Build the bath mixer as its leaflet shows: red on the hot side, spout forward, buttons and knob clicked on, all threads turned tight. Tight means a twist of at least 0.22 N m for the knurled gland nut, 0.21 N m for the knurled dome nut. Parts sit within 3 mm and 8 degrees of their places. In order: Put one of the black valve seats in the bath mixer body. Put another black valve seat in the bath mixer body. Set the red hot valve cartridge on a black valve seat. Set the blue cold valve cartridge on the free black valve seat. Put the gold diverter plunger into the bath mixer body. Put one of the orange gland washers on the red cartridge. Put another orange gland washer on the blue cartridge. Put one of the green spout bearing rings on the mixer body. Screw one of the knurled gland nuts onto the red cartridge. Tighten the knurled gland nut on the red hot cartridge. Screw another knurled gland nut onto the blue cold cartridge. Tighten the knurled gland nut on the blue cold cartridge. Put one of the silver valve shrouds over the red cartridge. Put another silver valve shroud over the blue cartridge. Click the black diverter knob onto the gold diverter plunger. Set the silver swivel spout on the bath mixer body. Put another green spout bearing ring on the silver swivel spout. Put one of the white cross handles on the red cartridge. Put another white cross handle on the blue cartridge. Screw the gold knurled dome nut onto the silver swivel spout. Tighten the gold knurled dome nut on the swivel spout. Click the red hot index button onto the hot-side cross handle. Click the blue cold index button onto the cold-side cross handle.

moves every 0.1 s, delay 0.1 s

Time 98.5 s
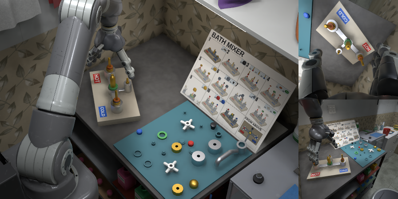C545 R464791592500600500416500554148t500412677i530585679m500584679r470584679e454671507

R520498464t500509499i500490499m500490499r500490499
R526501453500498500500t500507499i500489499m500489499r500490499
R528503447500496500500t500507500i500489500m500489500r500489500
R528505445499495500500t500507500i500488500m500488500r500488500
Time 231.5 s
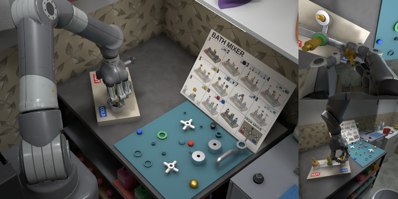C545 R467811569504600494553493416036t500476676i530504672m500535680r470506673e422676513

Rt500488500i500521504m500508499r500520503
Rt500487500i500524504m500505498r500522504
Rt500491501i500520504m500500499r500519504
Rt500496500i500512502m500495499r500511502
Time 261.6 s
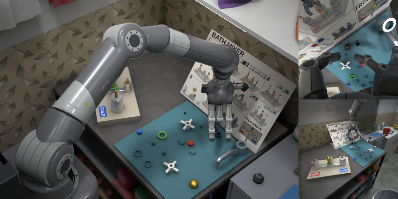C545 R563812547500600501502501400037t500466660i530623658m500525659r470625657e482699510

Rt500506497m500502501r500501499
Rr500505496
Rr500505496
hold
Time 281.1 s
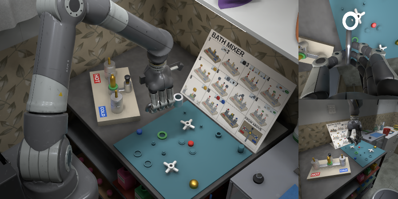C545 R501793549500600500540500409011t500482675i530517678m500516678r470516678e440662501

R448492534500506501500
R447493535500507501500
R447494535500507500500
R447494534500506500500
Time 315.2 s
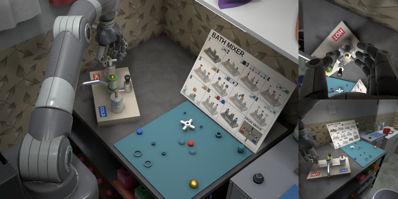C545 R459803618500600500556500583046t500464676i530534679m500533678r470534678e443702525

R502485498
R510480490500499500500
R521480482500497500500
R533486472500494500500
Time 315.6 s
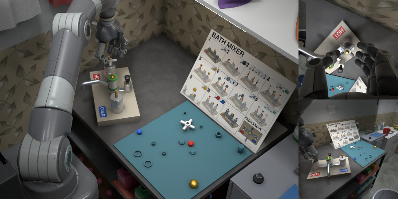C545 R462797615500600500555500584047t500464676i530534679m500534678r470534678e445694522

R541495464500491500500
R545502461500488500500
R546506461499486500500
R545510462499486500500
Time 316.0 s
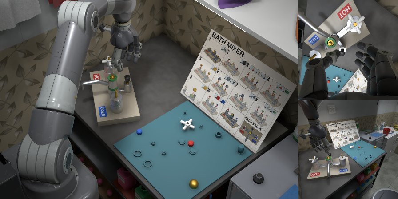C545 R478795601501600501544499590047t500464676i530534679m500534678r470534678e452683515

R544512462500486500500e524488485
R544513461500486500500e524490485
R544513462499486500500
R544515463499486500500
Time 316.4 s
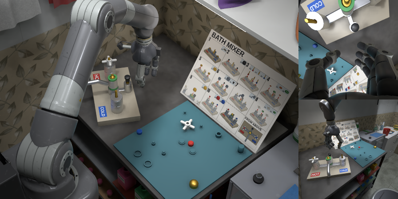C545 R498800584500600501522499597047t500464676i530534679m500534678r470534678e463677508

R544517462500486500500
R544517462500487500500
R543517463500487500500
R540518465500487500500
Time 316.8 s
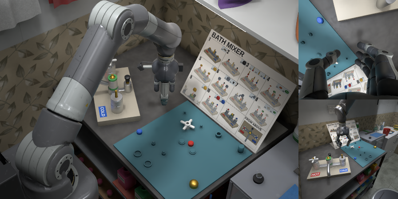C545 R520808565500600500498500600047t500464676i530534679m500534678r470534678e480677499

R537518468500489500500
R530516474500492500500
R522513481500495500500
R514509488
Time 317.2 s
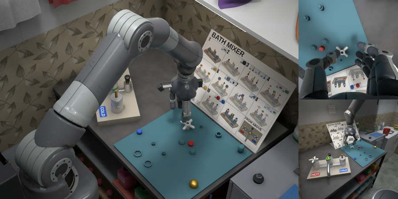C545 R534816552499600500483500598047t500464676i530534679m500534678r470534678e490681494

R508507492
R504503497500500499500
R501501499
hold
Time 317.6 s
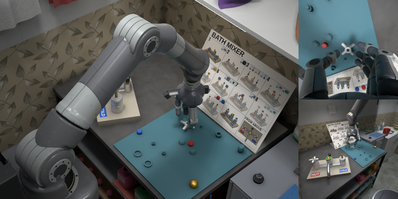C545 R538818549500600500482500598047t500464676i530534679m500534678r470534678e491682493

hold
hold
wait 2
R500504500
R500510500
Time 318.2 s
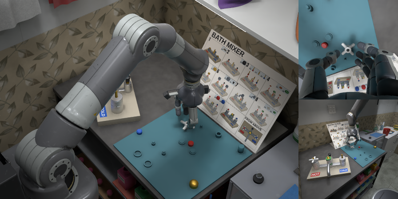C545 R537818549500600500482500598047t500464676i530534679m500534678r470534678e491682493

R501515500
R501517501
R500514500
R500508500500500500500
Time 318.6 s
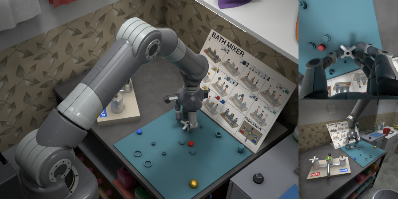C545 R538825550500600500482500598047t500464676i530534679m500534678r470534678e493686495

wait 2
R500500500
hold
Rt500505500i500495500m500496500r500496500
Rt500513500i500487500m500488500r500488500
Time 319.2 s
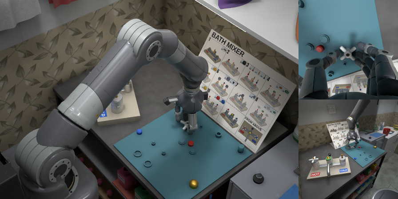C545 R538826550500600500482500598047t500464676i530534679m500534678r470534678e493687496

Rt500513500i500487500m500488500r500488500
Rt500513500i500486500m500487500r500488500
Rt500502499i500498499m500500499r500500499
Rt500505497i500497497m500501499r500500499
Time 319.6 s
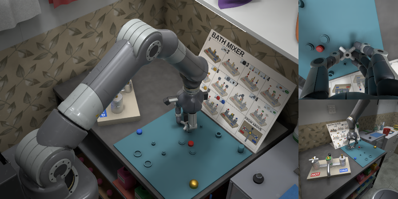C545 R538826550500600500482500598024t500474677i530524680m500521678r470522679e493687496

Rt500509496i500495497m500500499r500499499
Rt500509496m500498499r500498499
R499498500t500509497i500491498m500496499r500495499
R498493500
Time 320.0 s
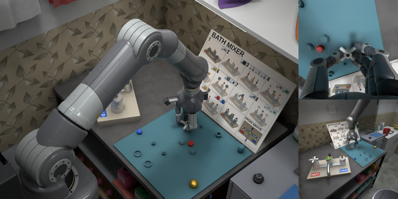C545 R538826550500600500482500598023t500476675i530525679m500522677r470524678e493687496

R493487502500501500500
R480480505500504500500
R466474509500508500500
R455470512499514500500
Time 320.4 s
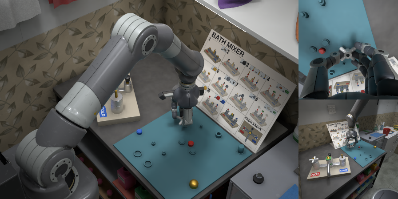C545 R531820551500600501486499599022t500476675i530525679m500521677r470522678e490682495

R448469513499518500500
R445470514500520500500
R444471514500521501500
R444472514499521501500
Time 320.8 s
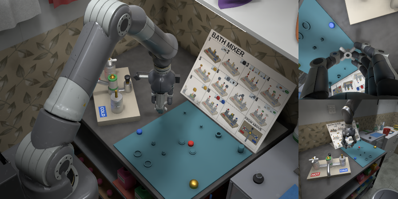C545 R508806557501600501514499599022t500476675i530524679m500521677r470522678e473669497

R444473515499521501500
R446475514499520500500
R448477512499519500500
R457482511500514501500
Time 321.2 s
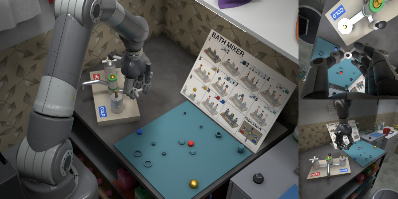C545 R484794564501600500545500589022t500476675i530524679m500521677r470522678e455660496

R466487509500510501500
R478494506
R486498503499502500500
R494500501
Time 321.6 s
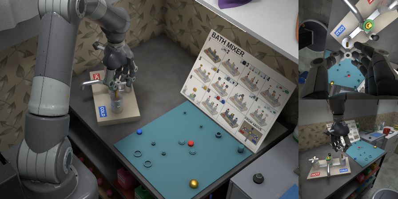C545 R471790567500600500556500583022t500476675i530524679m500521677r470522678e446657495

hold
hold
hold
hold
hold
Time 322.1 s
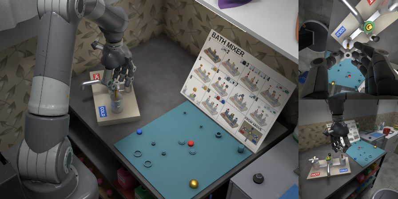C545 R470790567500600500556500583022t500476675i530524679m500521677r470522678e445657496

hold
R499501500
R498503501
R497504502e496502503
R497504502e496502503
R498504501e498502503
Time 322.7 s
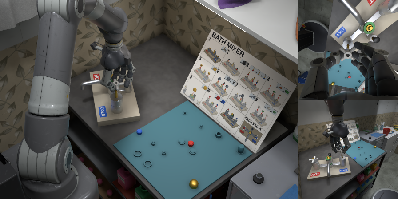C545 R469791568500600500556500583022t500476675i530524679m500521677r470522678e444658497

R499505501
R500505501
R500505500
R500505499
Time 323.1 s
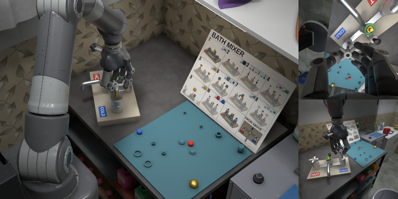C545 R468794568500600499556500583022t500476675i530524679m500521677r470522678e444660498

R500506499
R500505500
R500503500
hold
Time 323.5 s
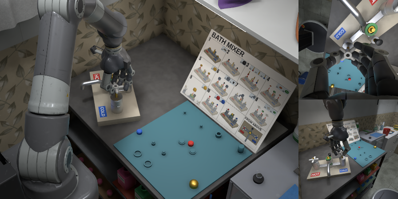C545 R468796568500600499556500583022t500476675i530525679m500521677r470522678e444660499

hold
R500504500
R500508500
R500512500
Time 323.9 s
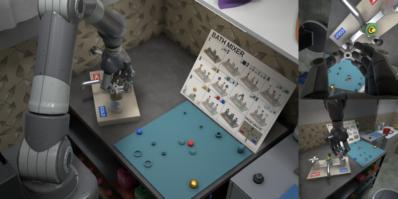C545 R468797568500600499556500583022t500476675i530524679m500521677r470522678e444661500

R499514500
R499512500t500507498i500491497m500497499r500498499
R499507501
R499504501
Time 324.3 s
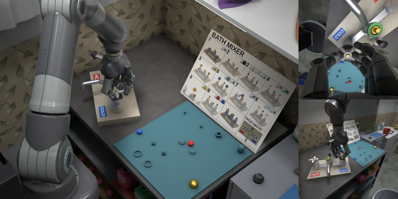C545 R468802568500600499557500582022t500476675i530524678m500521677r470522678e445664502

hold
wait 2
R500500500
hold
hold
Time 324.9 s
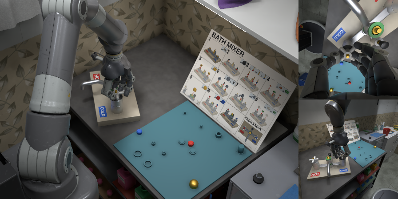C545 R468803568500600500556500583022t500475675i530524678m500521677r470522677e445664502

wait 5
R500500500t500505499i500494498m500498499r500499500
Rt500502500i500498500m500499500
Rt500499500i500501500m500501500r500501500
Rt500498500i500502500m500503500r500503500
Rt500497500i500503500m500504500r500504500
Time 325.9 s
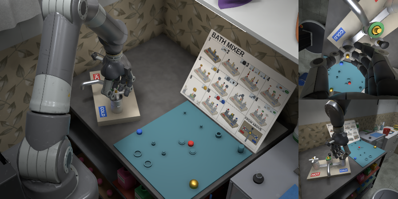C545 R469803568500600500556500583025t500474676i530526679m500522677r470523678e445664502

Rt500496500i500504500m500505500r500505500
Rt500491499i500507499m500508500r500509500
Rt500493499
Rt500496500i500503500m500505501r500504500
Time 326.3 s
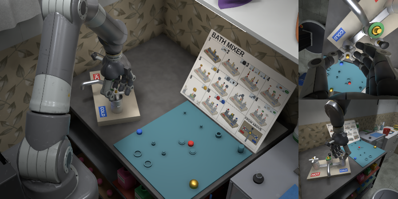C545 R468803568500600500556500583040t500467675i530532678m500530677r470531678e445664503

Rm500503501
R500498500
R500491499
R502483496
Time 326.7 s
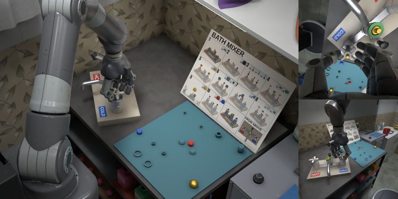C545 R468802568500600500556500583043t500465676i530533678m500532678r470532678e445664502

R511480486
R522481474
R532488462
R538497454
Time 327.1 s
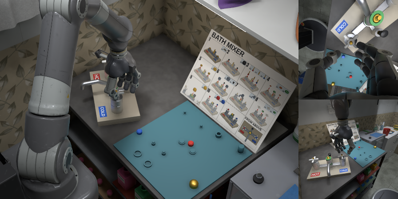C545 R477794557500600500556500583044t500466676i530533678m500532678r470532678e448656493

R540504451500499500500
R540508452
R539510452
R539512452500499500500
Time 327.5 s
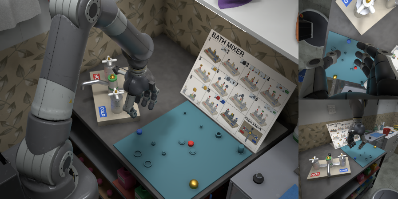C545 R493797538500600500555499583044t500466676i530533678m500532678r470532678e455652486

R539514452
R539514452
R538515452499499500500
R538517452
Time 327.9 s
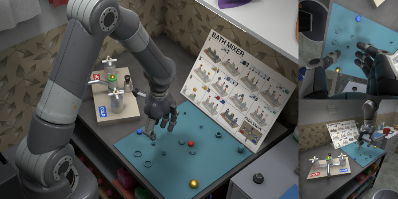C545 R510803517500600501554499584044t500466676i530533678m500532678r470532678e467652479

R539518453
R538518454500499500500
R537518456
R533517459
